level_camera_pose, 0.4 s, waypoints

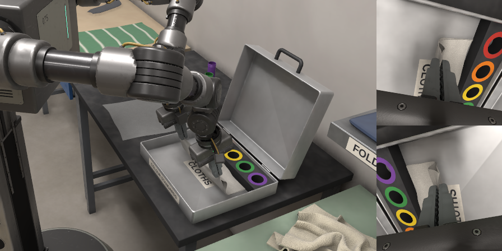R 124 770 945, 25 96 14, -84 29 -46, 2. L 27 771 1121, 25 96 14, 84 -29 46, 2. Base. Camera 863, 3 55 84, 100 -6 0
R531693486525596514416529454002 L507693530525596514584471546002 B500500500

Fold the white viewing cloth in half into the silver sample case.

R520703480530594517418535455000 L496703524530594517582466545000
